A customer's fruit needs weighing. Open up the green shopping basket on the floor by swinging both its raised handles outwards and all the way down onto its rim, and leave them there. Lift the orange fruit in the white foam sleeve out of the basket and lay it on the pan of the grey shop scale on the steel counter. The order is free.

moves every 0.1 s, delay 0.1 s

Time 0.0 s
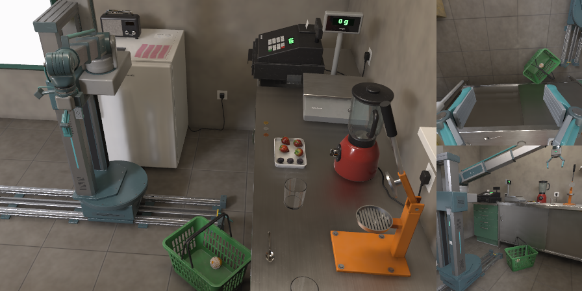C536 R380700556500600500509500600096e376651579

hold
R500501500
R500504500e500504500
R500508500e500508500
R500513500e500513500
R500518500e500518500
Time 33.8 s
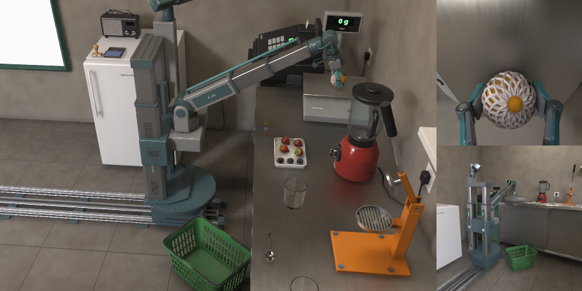C536 R645753735532595497510500599069e606712741

R499497500
R496488500
R492477500
R486464501
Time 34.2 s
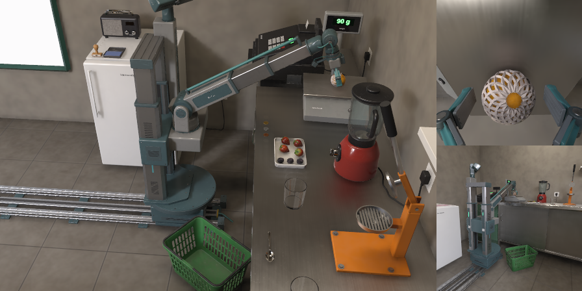C536 R644751735532595497510500599096e605711741

R481456502
R472454503
R464454503
R457458503
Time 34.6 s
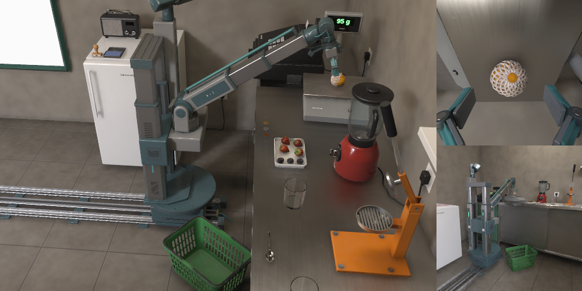C536 R637736736532595497510500599096e600699741

R456462504
R462470503
R472478503
R484488501
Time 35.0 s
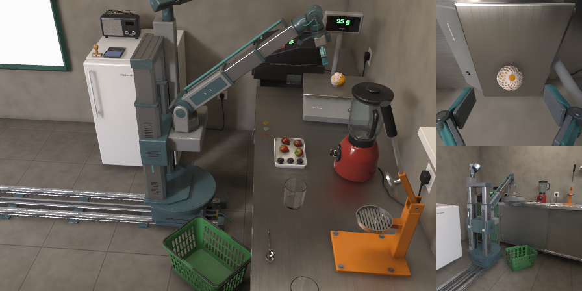C536 R623724737533594497510500599096e587687742

hold
hold
hold
hold
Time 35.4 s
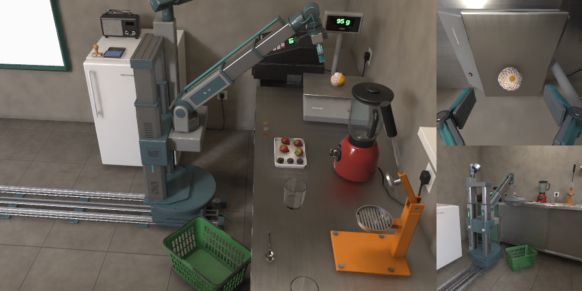C536 R620722738532595497510500599096e584684743

hold
hold
hold
hold
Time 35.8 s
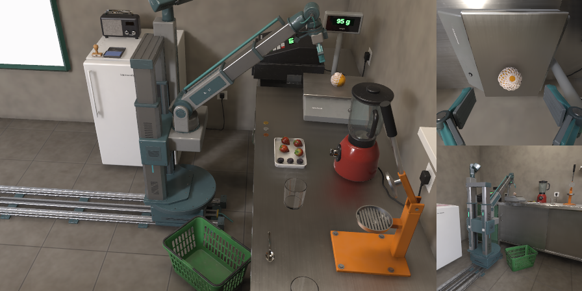C536 R620722738532595497510500599096e584684743

hold
hold
hold
hold
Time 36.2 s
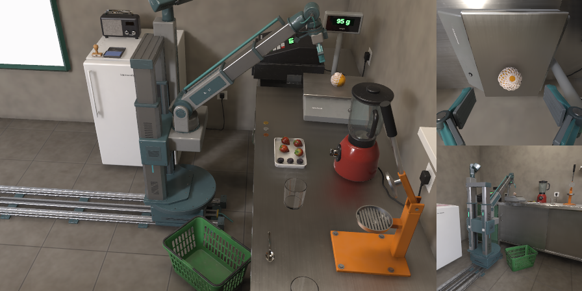C536 R620722738532595497510500599096e584684743

done
